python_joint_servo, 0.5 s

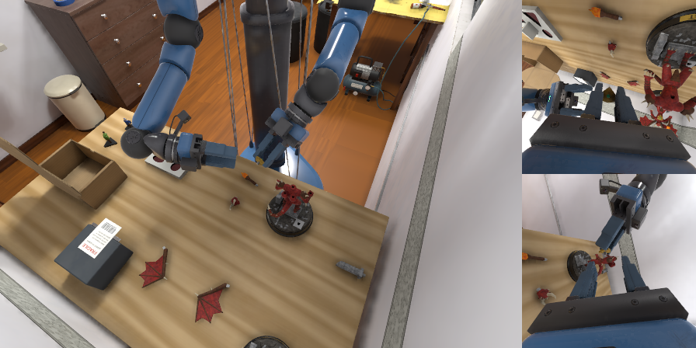R joints 19 -1 77 74 -101 -7, 408 -108 188, 8 97 -21, 19 19 96, 45. L joints -24 -17 105 34 -47 -31, 398 -29 167, 43 -64 -63, 71 67 -21, 24. Torso joints 830. Base. Camera 801 -22 687, -56 -2 -83, 2 100 -4
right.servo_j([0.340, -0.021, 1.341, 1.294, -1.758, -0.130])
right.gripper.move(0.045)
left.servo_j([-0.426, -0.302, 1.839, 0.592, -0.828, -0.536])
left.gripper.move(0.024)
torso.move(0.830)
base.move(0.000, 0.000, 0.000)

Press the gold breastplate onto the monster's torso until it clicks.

right.servo_j([0.084, -0.053, 1.896, 0.883, -1.702, 0.488])
right.gripper.move(0.054)
left.servo_j([-0.310, -0.363, 1.792, 0.350, -0.605, -0.433])
left.gripper.move(0.000)
